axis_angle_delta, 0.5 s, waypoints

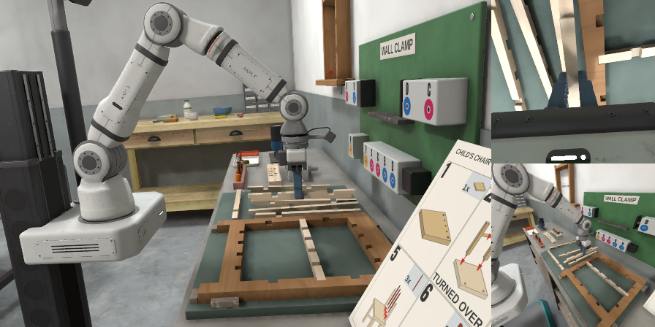R 593 -37 94, 0 1 -100, -3 -100 -1, 14. Camera 548 -1002 383, -9 97 -21, 99 7 -8

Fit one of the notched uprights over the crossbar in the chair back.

position: -1.2 -15.3 -0.5; rotation: -0.10 0.03 0.99 2.8; gripper: 0.0
